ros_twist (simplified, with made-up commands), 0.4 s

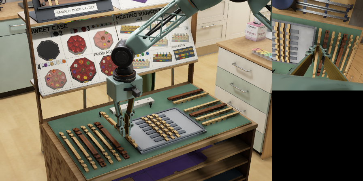R 585 687 82, 1 1 -100, -4 100 1, 11. Base. Camera -620 1306 950, 78 -44 -45, -49 -87 0

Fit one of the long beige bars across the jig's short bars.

twist: {linear: {x: 0.036, y: -0.109, z: 0.019}, angular: {x: 0.00, y: 0.00, z: 0.68}}
gripper: {position: 0.000}
cmd_vel: {linear: {x: 0.000, y: 0.000}, angular: {z: 0.000}}
